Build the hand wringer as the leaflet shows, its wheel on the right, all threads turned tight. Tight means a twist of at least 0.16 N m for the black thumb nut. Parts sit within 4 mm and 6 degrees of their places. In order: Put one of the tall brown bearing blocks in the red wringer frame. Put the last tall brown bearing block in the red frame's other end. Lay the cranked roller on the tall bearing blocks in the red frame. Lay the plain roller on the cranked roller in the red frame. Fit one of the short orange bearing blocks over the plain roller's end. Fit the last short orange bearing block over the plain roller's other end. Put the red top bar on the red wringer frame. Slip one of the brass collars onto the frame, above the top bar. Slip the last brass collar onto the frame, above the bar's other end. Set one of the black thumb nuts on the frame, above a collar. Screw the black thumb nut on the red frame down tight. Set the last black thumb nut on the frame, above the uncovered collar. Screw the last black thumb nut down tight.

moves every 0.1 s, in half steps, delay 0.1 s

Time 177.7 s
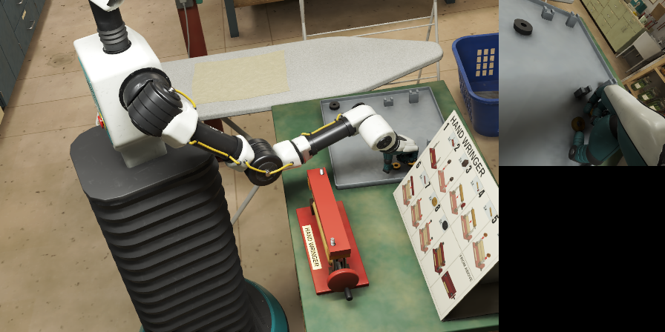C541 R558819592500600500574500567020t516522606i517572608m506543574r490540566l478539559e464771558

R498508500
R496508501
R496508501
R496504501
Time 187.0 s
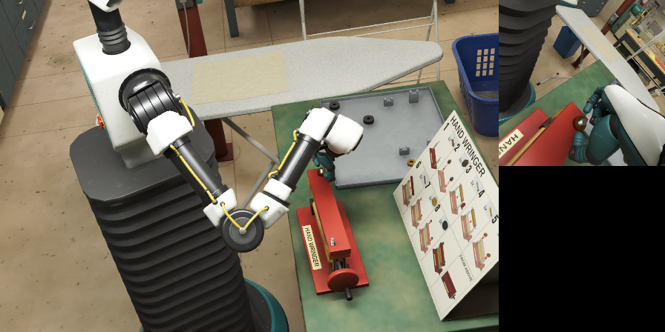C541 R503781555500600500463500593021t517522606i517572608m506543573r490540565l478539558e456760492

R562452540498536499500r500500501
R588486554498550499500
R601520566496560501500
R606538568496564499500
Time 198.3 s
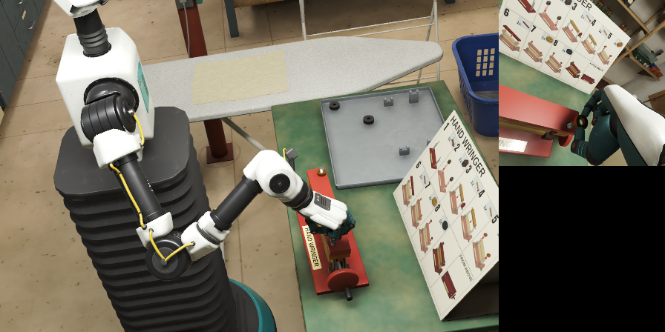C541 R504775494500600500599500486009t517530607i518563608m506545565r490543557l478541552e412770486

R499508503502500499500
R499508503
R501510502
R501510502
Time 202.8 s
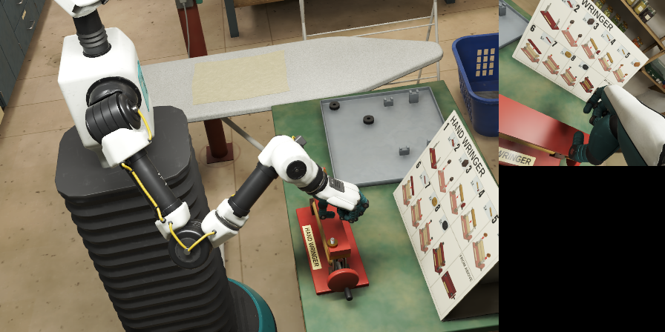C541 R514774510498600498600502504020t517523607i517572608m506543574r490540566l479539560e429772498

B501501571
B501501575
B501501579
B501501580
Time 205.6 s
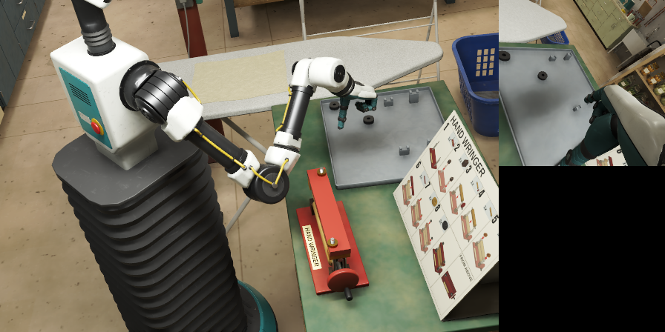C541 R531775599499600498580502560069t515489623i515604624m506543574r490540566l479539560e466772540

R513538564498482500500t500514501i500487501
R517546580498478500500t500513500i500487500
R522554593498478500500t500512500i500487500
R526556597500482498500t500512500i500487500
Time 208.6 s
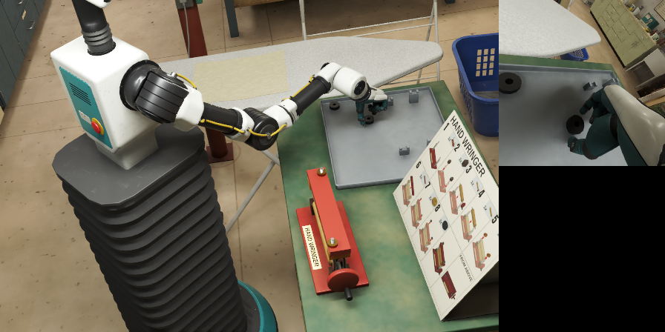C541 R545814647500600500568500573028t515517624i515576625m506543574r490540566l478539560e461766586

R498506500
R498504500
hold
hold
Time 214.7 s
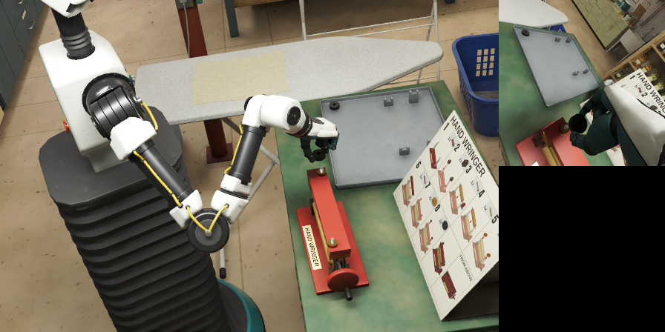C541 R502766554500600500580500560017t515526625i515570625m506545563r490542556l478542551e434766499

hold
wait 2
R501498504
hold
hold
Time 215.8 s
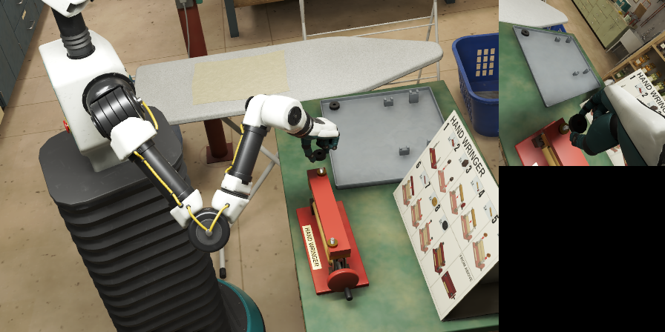C541 R502766554500600500580500560017t515526625i515570625m506545563r490542556l478542551e434767500

R499508502500502500500
R499508502
R499508502t499509498r500501499
R499510502
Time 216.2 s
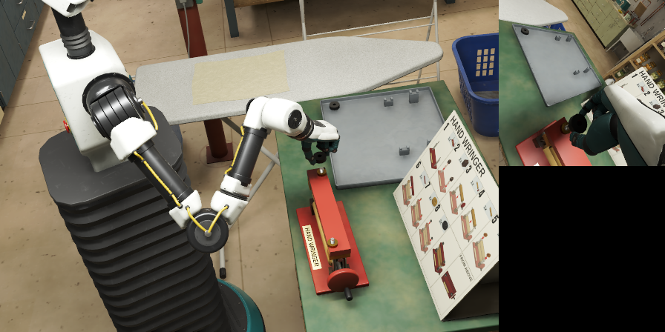C541 R502769554500600500580500560017t515526625i515570625m506545563r490542556l478542551e432768501

R499510504
R499510504
R499508504t501506498i501494499r500500501
R499508502t501504499i501495500m500499502r500500502l501499501
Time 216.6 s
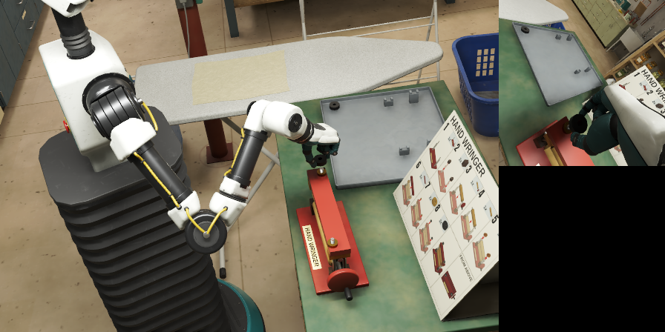C541 R502771555500600500580500560017t514526624i515570625m506545563r490543556l478542551e431769501

R499508502m500499503r500499503l501499502
R499510502m500499504r500499503l501499503
R499508502i500495499
R499510502
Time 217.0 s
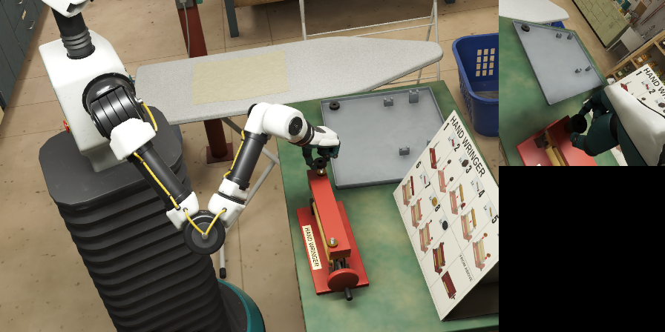C541 R502773555500600500580500560017t514525624i515570626m506544566r490542559l479541553e430770501

R499510502
R499510502
R499496502
Rt501506499i501494499
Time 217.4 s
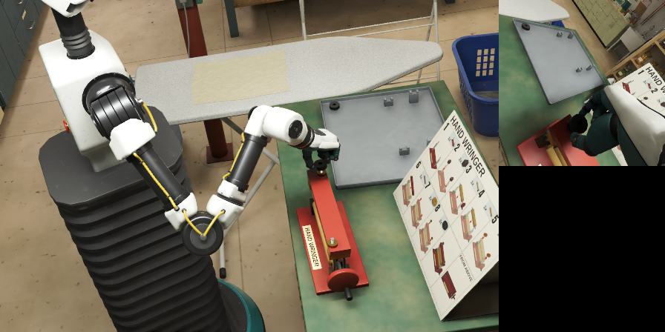C541 R502775555500600500580500560017t514526624i515570626m506544567r490542560l479540554e429771502

hold
hold
hold
hold
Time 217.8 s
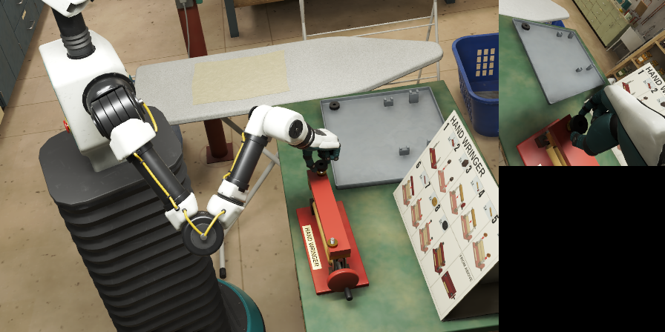C541 R502775554500600500580500560016t515526624i515570626m506544567r490542560l479540554e429771502

hold
R501494504
R500492502
R500492502t501504499i500495499
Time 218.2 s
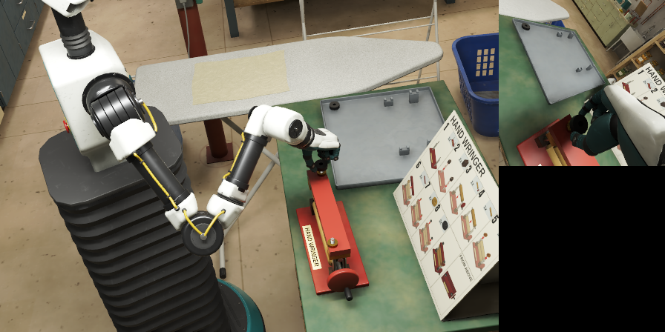C541 R502774555500600500580500560016t515526624i515570626m506544567r490542560l479540554e430771502

hold
R499498502
R499502502
R499506502
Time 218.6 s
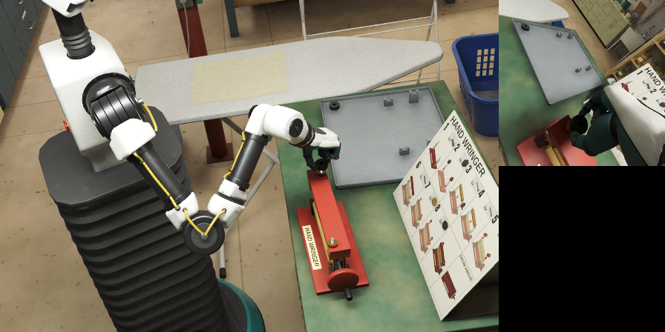C541 R503774555500600500580500560016t515526624i515570625m506544567r490542560l479540554e430771502

R499506502
R499506502
R499506502
hold
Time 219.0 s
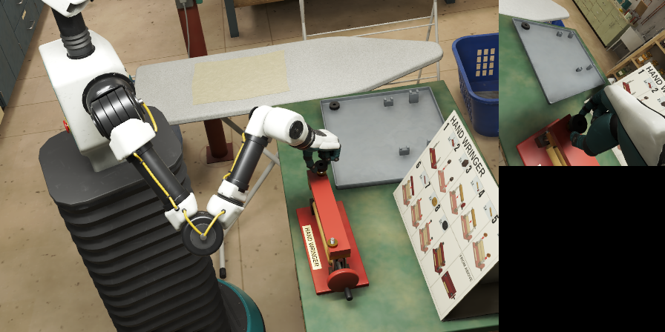C541 R503776554500600500580500560016t515526624i515570625m506544567r490542560l479540554e429771502

R499496502
Rt500505499i501495499
hold
hold
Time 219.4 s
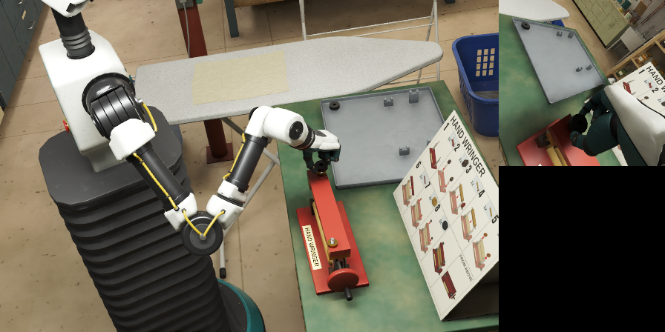C541 R503776555500600500580500560015t515526624i515570625m506544567r490542560l479540554e429771502

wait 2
Rt501508498i501492498m500500501r500500501
Rt500498500i500502500m500500502r500500502l500500502
Rt499495500i500505500m500500503r500500503
Rt494496500i505504500m500500503l500500502
Rt487500500i512500500m500500503r500500502l501500502
Rt483506500i517494500r500499502
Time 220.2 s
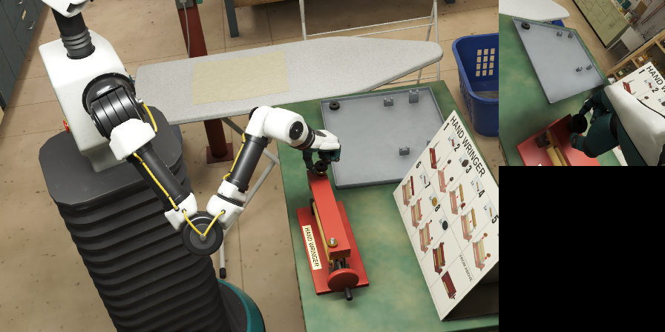C541 R503776554500600500580500560021t512523624i518574625m506544570r490542563l478540557e429771502

Rt485509500i515492500m500500502l500500502
Rt494509500i507491500r500500502
Rt502510500i498490499
Rt508511499i493489498m500501501
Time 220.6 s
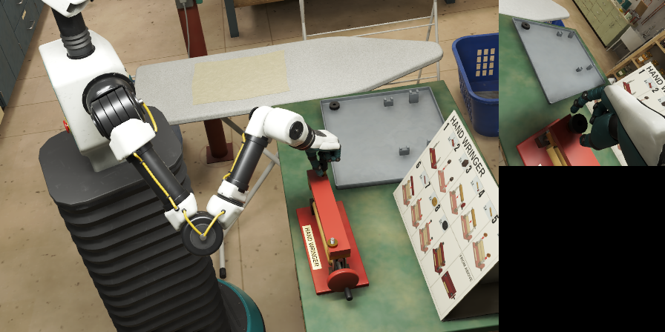C541 R503776555500600500580500560008t496531624i534565625m506544573r490541565l478540559e429771502

Rt509507500l501500501
Rt509505500i495494498
Ri494494498m500500501r500500501
Rt510504499i493495498
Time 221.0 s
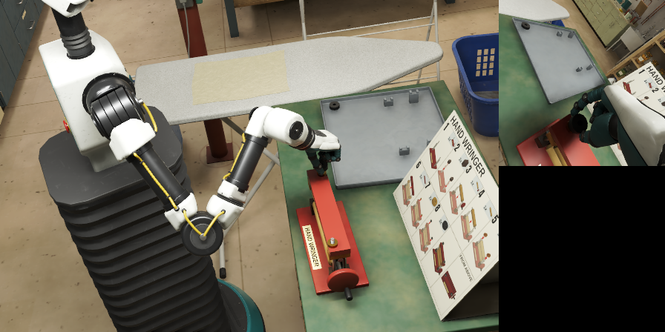C541 R503776555500600500580500560005t500534624i531563625m506545574r490541566l479540559e429771502

Rt512504498i492495497
Rt513505498i491494498
Rt513506498i491493498
Rt512508498i492492498
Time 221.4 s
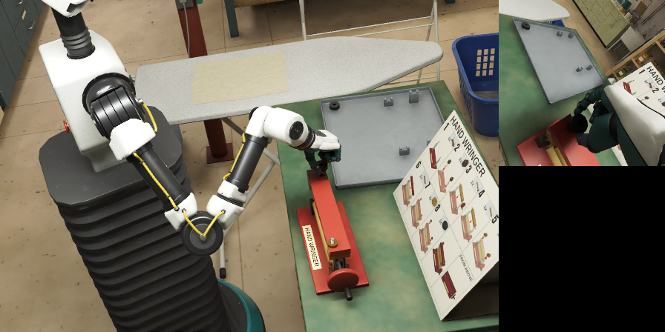C541 R503776555500600500580500560013t506528624i523568626m506545574r490541566l479540560e429771502

Rt511510497
Rt506500499i496500499
Rt504498500i498503500
Rt503496500i499505500
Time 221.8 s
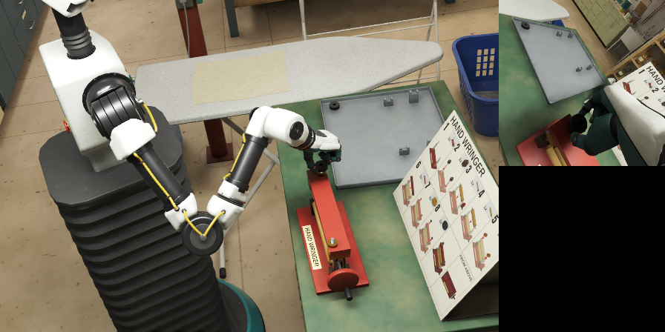C541 R503776554500600500580500560018t515525624i515570625m506545574r490541566l479540560e429771502

Rt499497500i502503500
Rt490499500i509501500
R500498502t483504500i516496500
Rt481509500i517492500
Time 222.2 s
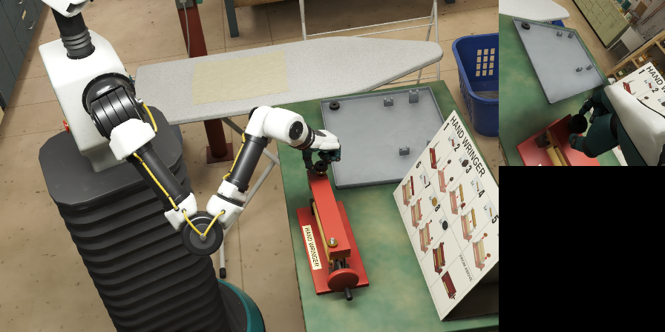C541 R502776555500600500580500560022t511522624i520574626m506545574r490541566l479540560e429771502

Rt488510499i511491499
Rt498511499i502490499
Rt506511499i495490498
Rt509510499i494490498
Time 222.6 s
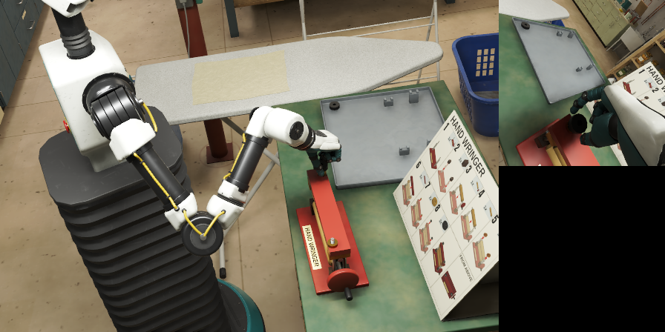C541 R503776554500600500580500560005t497533624i533563625m506545574r490541566l479540560e429771502

Rt509505500i495493498
Rt509504500i494493498
Rt510504500i493494498
Rt511504499i492494498
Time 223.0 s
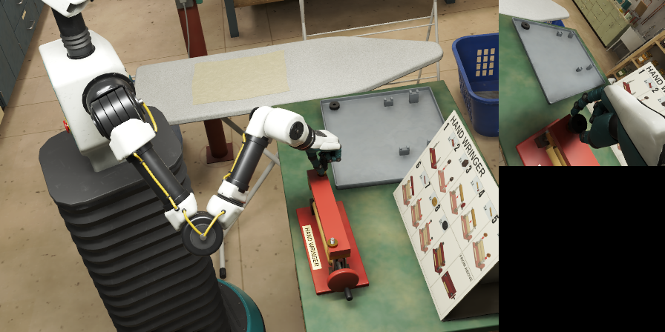C541 R503776554500600500580500560005t500533624i531563625m506545574r490541566l479540560e429771502

Rt512505498i491494497
Rt513506497i491494497
Rt513507497i492493497
Rt511509497i494491498
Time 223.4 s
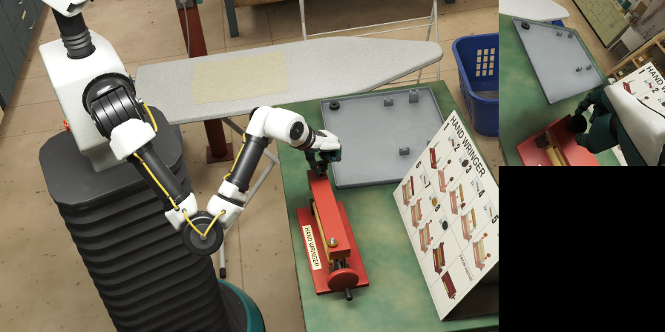C541 R503776554500600500580500560014t509528624i520568625m506545574r490541566l479540560e429771502

Rt509510497
Rt504498500i498502500
R497496505t502495500i498505500
Rt500495500i499505500
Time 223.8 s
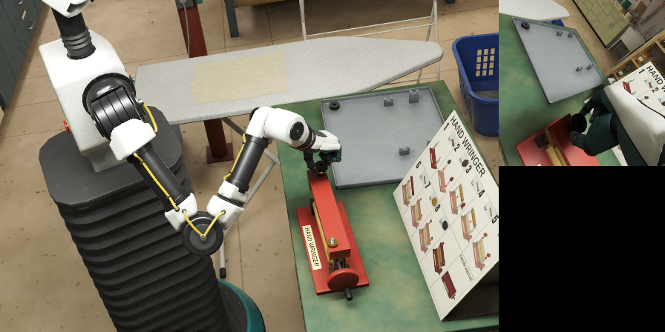C541 R503776554500600500580500560017t516526624i515570625m506545574r490541566l479540560e429771502

Rt494497500i506503500
Rt485502500i514498500
Rt481507500i518493500
Rt485510500i514491500
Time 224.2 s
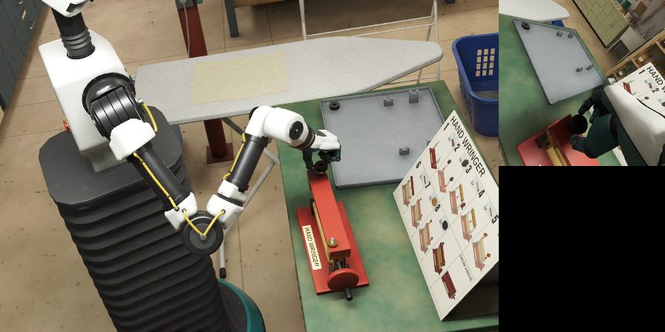C541 R503776555500600500580500560020t507523624i524573625m506545574r490541566l479540560e429771502

Rt494510500i505491500
Rt504511500i498490499
Rt508511499i494489498
Rt509506500i495493498
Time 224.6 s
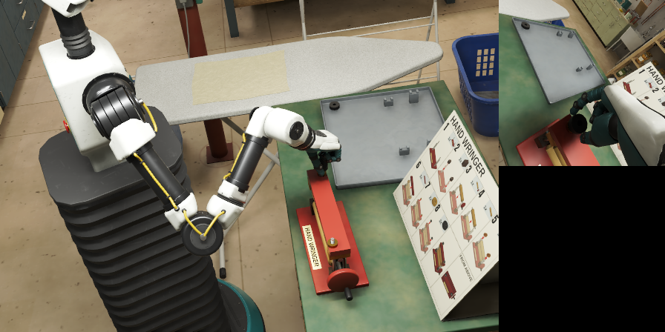C541 R503776555500600500580500560005t497534624i533563625m506545574r490541566l479540560e429771502

Ri495494498
Rt509504499i494495498
Rt511504499i493496498
Rt512504498i492496497
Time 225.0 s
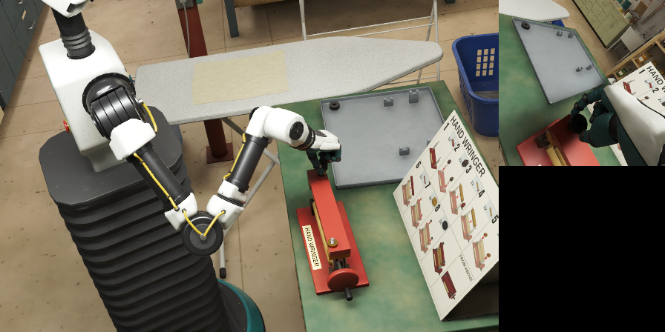C541 R503776555500600500580500560005t500534624i530563625m506545574r490541566l479540560e429771502

Rt513505498i492495498
Rt513506498i492494498
Rt512508497i492493498
Rt510509497
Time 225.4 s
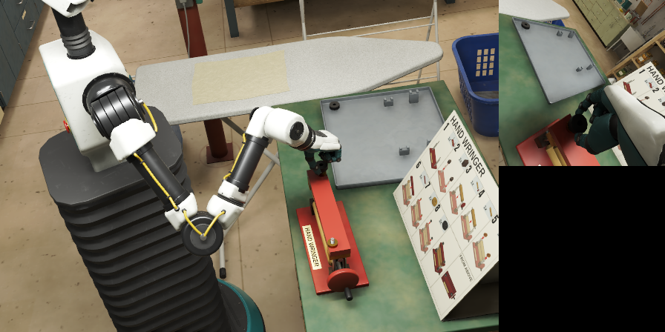C541 R503776554500600500580500560013t509528624i521568625m506545574r490541566l479540560e429771502

Rt505499500i496502500
Rt503497500i498505500
Rt502496500i499506500
Rt497497500i503504500
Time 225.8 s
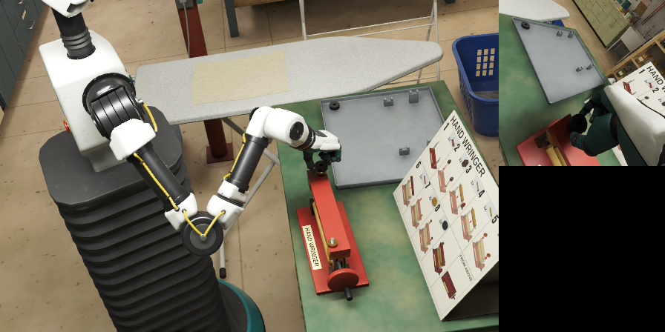C541 R503776555500600500580500560019t516524624i514571625m506545574r490541566l479540560e429771502

Rt489500500i511500500
Rt482505500i517495500
Rt482509500i517491500
R499498502t490510500i509491500
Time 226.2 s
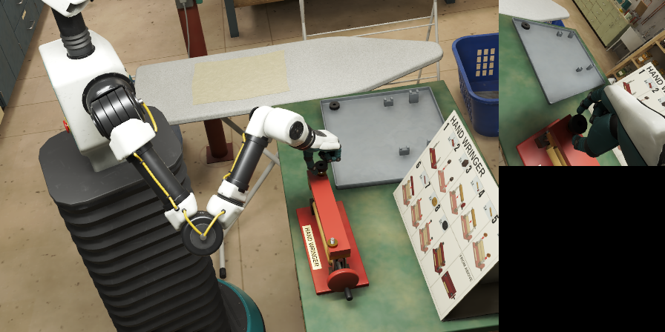C541 R503776555500600500580500560020t506524624i525573626m506545574r490541566l479540560e429771502

Rt500511499i500490499
Rt507511499i494489498
Rt509510499i494490498
Rt509505500i495494498
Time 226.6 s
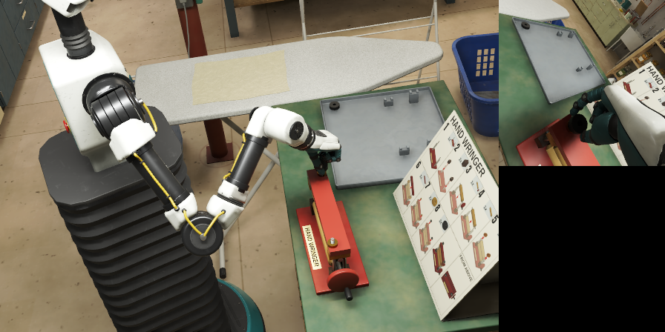C541 R503776555500600500580500560004t498534624i532562625m506545574r490541566l479540560e429771502

Rt509504500i494495498
Rt510504499i493495498
Rt512504499i493495498
Rt513505498i492495498
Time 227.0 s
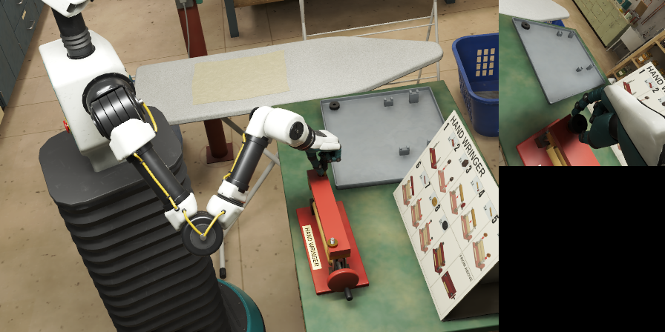C541 R503776555500600500580500560008t501531624i528565626m506545574r490541566l479540560e429771502

Rt514506498i492494498
Rt514508497i492493497
Rt512510497i494492497
Ri496491498
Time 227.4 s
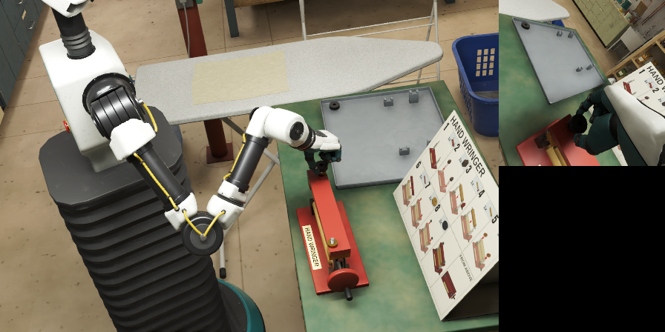C541 R503776555500600500580500560015t510526624i519568626m506545574r490541566l479540560e429771502

Rt504499500i497503500
Rt503496499i498505500
Rt500496500i501505500
Rt493498500i508502500
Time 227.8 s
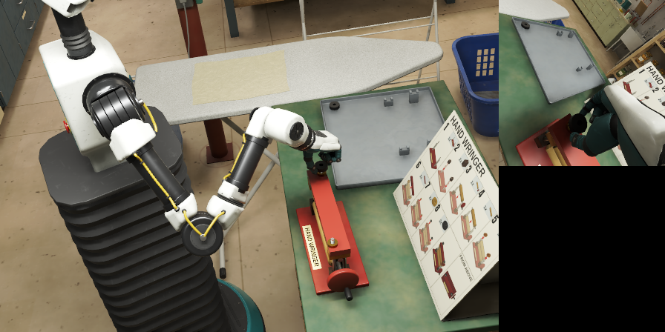C541 R503776555500600500580500560020t516524624i514572625m506545574r490541566l479540560e429771502

Rt484503500i515497500
Rt481508500i518492500
Rt487510500i513491500
Rt497510500i504491500
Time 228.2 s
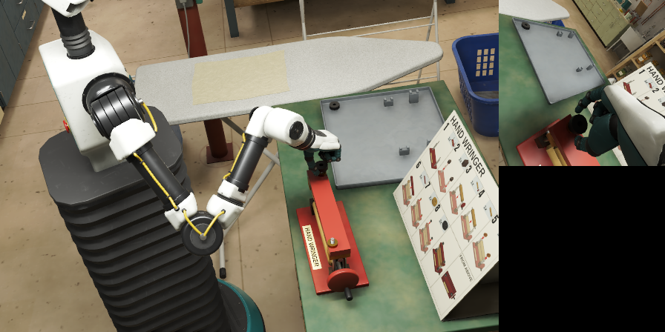C541 R503776555500600500580500560015t499526624i531569626m506545574r490541566l479540560e429771502

R499498502t505511499i496490498
Rt508511499i493489498
Rt508506500i494493498
Rt509505500
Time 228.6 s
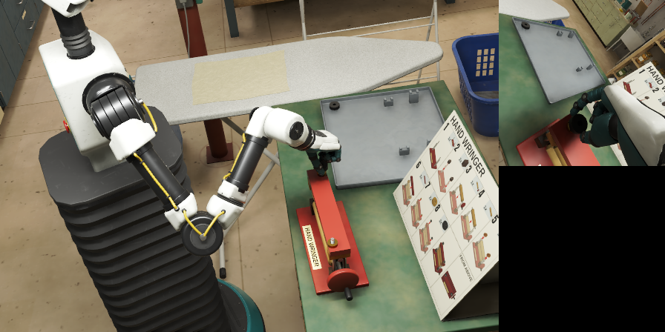C541 R503776555500600500580500560004t498534624i532562625m506545574r490541566l479540560e429771502

Rt511504500i494495498
Rt512505499i493495498
Rt512505498i491495497
Rt512506497i491494497
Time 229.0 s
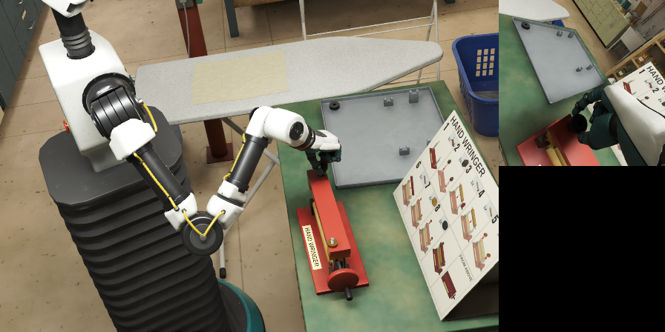C541 R503776555500600500580500560010t504531625i527566626m506545574r490541566l479540560e429771502

Rt512507497i492493497
Rt511509497i493492498
Rt510510497
Rt505499500i497502500
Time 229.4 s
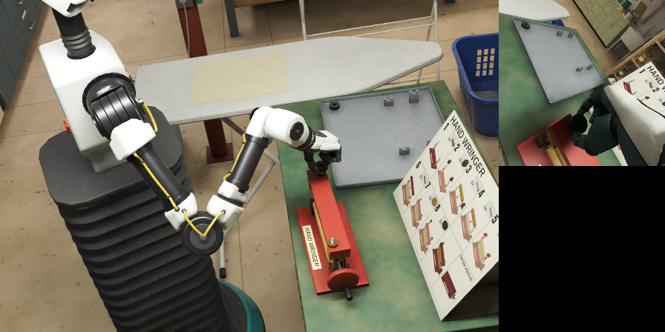C541 R503776554500600500580500560015t514527624i516569625m506545574r490541566l479540560e429771502

Rt503496500i499505500
Rt501495500i499505500
Rt495497500i504503500
Rt486501500i512499500
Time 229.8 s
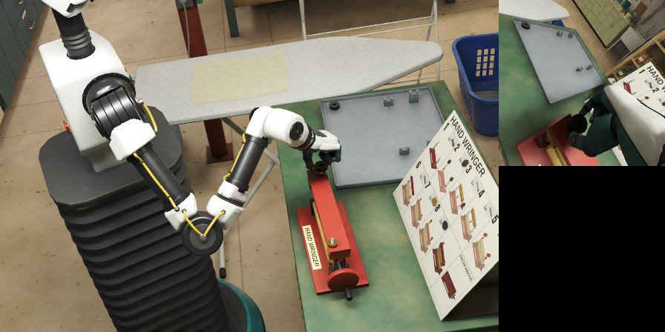C541 R503776555500600500580500560021t517523624i514573625m506545574r490541566l479540560e429771502

Rt481506500i518494500
Rt483509500i516492500
Rt492510500i507491500
Rt502511499i499490499
